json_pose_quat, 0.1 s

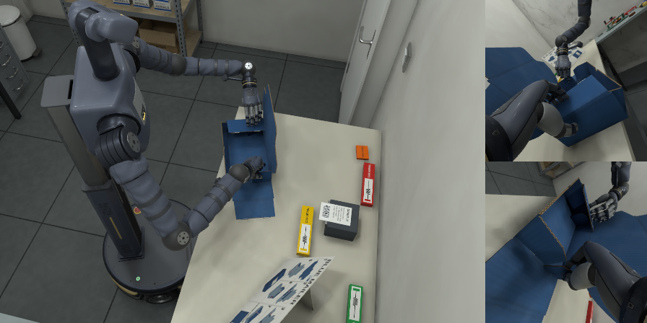R 516 -86 50, 52 -3 -86, 8 100 1, 0, tips 10 41 123, 17 51 126, 6 45 63, -11 43 56, -22 42 51. L 514 176 89, -2 -46 -89, 4 89 -46, 57, tips 15 -11 125, 21 -82 125, 4 -84 125, -12 -83 122, -27 -84 109. Base. Camera 303 -999 1437, 9 58 -81, 99 -15 1
{"right": {"position": [0.516, -0.086, 0.050], "rotation": [0.268, 0.041, 0.963, -0.006], "gripper": 0.000, "thumb": [0.010, 0.041, 0.123], "index": [0.017, 0.051, 0.126], "middle": [0.006, 0.045, 0.063], "ring": [-0.011, 0.043, 0.056], "little": [-0.022, 0.042, 0.051]}, "left": {"position": [0.514, 0.176, 0.089], "rotation": [0.005, -0.024, -0.972, 0.236], "gripper": 0.057, "thumb": [0.015, -0.011, 0.125], "index": [0.021, -0.082, 0.125], "middle": [0.004, -0.084, 0.125], "ring": [-0.012, -0.083, 0.122], "little": [-0.027, -0.084, 0.109]}, "base": [0.000, 0.000, 0.000]}

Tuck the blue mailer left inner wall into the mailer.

{"right": {"position": [0.515, -0.087, 0.037], "rotation": [0.256, 0.037, 0.966, -0.011], "thumb": [0.017, 0.068, 0.110], "index": [0.023, 0.022, 0.109], "ring": [-0.010, 0.043, 0.056]}, "left": {"position": [0.513, 0.172, 0.078], "rotation": [0.014, -0.024, -0.974, 0.225], "gripper": 0.059, "index": [0.021, -0.083, 0.126], "middle": [0.005, -0.088, 0.128]}}
